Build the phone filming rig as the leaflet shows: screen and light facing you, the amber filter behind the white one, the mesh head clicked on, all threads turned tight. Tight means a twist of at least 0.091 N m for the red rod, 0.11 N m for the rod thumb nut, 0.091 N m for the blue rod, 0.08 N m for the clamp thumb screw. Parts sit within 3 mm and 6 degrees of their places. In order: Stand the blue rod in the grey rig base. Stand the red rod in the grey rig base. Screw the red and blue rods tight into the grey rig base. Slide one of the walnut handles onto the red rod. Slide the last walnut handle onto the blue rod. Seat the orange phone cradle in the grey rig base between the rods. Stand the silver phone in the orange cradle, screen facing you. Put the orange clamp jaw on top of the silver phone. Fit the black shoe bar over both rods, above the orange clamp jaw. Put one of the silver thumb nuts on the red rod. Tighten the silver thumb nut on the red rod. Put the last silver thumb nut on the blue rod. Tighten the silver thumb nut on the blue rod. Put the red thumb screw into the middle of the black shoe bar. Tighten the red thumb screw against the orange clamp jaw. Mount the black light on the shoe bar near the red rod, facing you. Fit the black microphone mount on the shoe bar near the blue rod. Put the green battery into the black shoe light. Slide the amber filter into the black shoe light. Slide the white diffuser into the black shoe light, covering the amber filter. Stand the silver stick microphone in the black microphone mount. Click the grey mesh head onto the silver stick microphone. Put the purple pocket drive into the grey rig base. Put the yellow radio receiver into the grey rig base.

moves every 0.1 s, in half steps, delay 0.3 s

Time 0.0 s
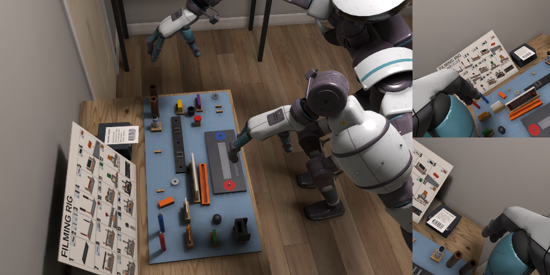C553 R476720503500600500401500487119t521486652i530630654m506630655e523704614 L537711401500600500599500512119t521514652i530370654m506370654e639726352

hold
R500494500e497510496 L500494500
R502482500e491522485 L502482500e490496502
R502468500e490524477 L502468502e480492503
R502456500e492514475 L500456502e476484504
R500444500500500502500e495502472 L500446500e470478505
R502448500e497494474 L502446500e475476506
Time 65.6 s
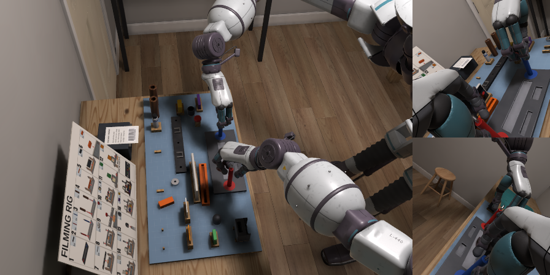C553 R515765472502600491527491404016t521540654i534576655m509576654e564700596 L522764419493600504589508455017t521461653i533423654m509423654e607685307

R497504494504400499500 L499502506496400501500
R497500494504392501500t500503500i500498500m500499500e433496384 L497500507496392501500t500498500i500501500m500501500e382506604
R497500494504386499500t500506500i500495500m500495500e440490381 L497502507496386499500t500495500i500504500m500505500
R497498494504390499500 L497500507494390499500
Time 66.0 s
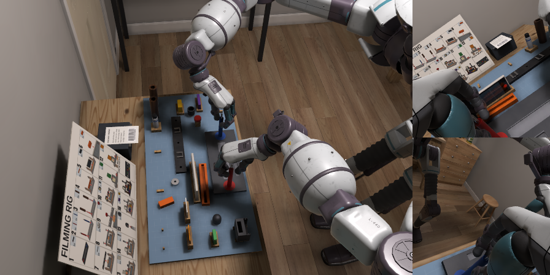C553 R515765472506600493576490436016t521540654i534576655m509576654e553703582 L522764420492600501599508514017t521461653i533423654m509423654e595688314

R499498494506430501500t500506500i500495500m500495500 L501500506493430497500t500495500i500504500m500505500e434510577
Rt500501500i500495500m500499500 Lt500495500i500504500m500505500e470484540
R504498499504498501500t500503499i499499500m500499500 L502498502496498499500t500498500i500504500m500501500e492472512
R504500501502510500500t500506497i499497498m499497498 L504500501498510498500t500500499i500505500m500499499e502476500
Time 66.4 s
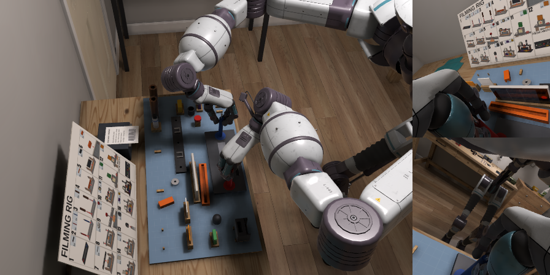C553 R514765471509600498599491507008t522544654i534572655m509573655e541702560 L521764421494600495561508579010t521457653i533427654m509426655e574692334

R500500502502544500500t501510496m499496498e514498536 L502500500498544500500t500497499i500501500m500503499e529470467
R501502504500578500500t501511497i499497499 L504500497500580500500t500493498i499502499m500506498
R503498506500598500500t502510497i499496499e543504596 L505496495502600500500t501490497i499502498m500507498
R505498505498606500500t502511497m500496498 L505498495502606500500t501488497i499503499
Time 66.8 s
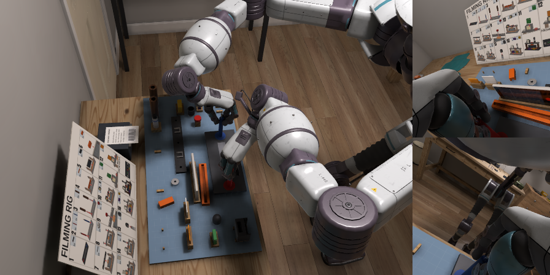C553 R515765471509600500599491505006t521545653i534570654m509571654e540702557 L522764421494600493563509577006t521455653i534431655m509426655e571688338

R503498506498606500500i499495498e565498612 L503498493502604502500t500487496i499504498m500507497
R503498506496598501500m500497499 L501496494504598501500
R505498503496590501500e565488592 L501496494504590501500
R504498501496578501500 L499496494504578501500
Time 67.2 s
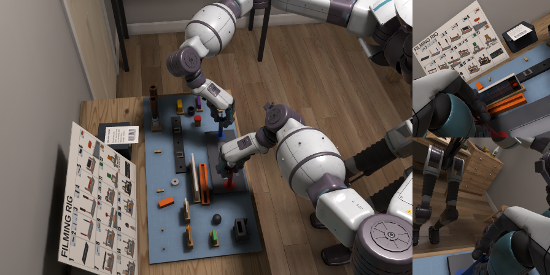C553 R515765472507600496579492439004t520546653i534570654m509570653e548703574 L522764420492600497598508517004t523454653i533431654m509428655e586685321

R504498501496564501500 L497496496504564501500
R504498501496554501500e541484546 L497496496504554499500e528478489
R504498499496550501500 L497496496504550499500
R502498500496550501500 L498496498504550499500
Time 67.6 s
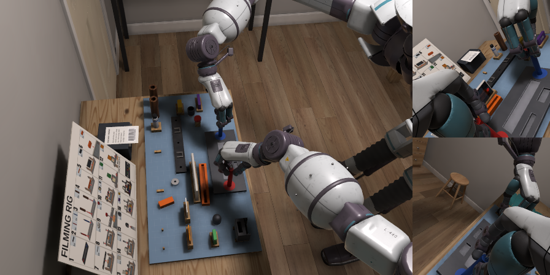C553 R515765472503600493530493405004t520546653i534570654m509570654e560700592 L522764420492600502590508458003t523453653i533431654m509428655e604685309

R502498500498550500500e527476528 L498496498504548499500
R504498499498548502500 L496496499502546500500
R504498499498546502500 L494496499502546500500e492536499
R504498499498546502500 L495496497502546500500t498488496i500503499
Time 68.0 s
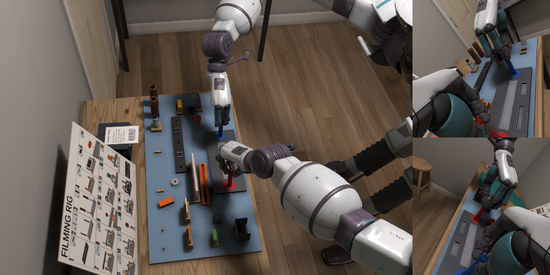C553 R516765472500600492493492401003t520547653i534570654m509570654e567697599 L522764419494600505569508428003t523454653i533431654m509428655e607680307

R502498498500546500500 L495496497502546500500e486556502
R502498498500548500500 L496498499500550500500
R502498498500552502500 L496496499502554500500
R502498498500556502500t504511497m500496498 L494496499502556500500
